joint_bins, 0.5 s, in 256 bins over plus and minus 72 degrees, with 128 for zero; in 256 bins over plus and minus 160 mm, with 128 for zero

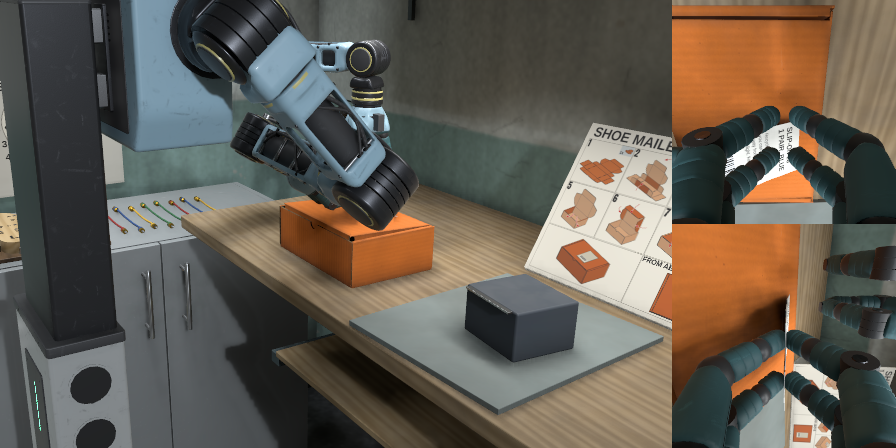R joints 41 13 -91 114 -17 -101 87, 414 35 1011, 84 0 -54, 54 2 84, 0, tips 19 -5 131, 19 8 131, -19 7 129, -19 -7 130. L joints 73 27 -80 90 75 -91 -120, 491 86 1025, -1 0 -100, 100 -2 -1, 6, tips 19 11 131, 19 -11 131, -19 -11 131, -19 11 131. Torso joints 829. Base. Camera -339 -1060 1376, 53 79 -31, 83 -55 1

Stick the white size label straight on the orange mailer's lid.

126 128 134 127 140 129 125 0 128 128 128 128 128 128 128 128 128 128 128 128 124 115 125 118 123 133 133 14 128 128 128 128 128 128 128 128 128 128 128 128 128 128 128 128
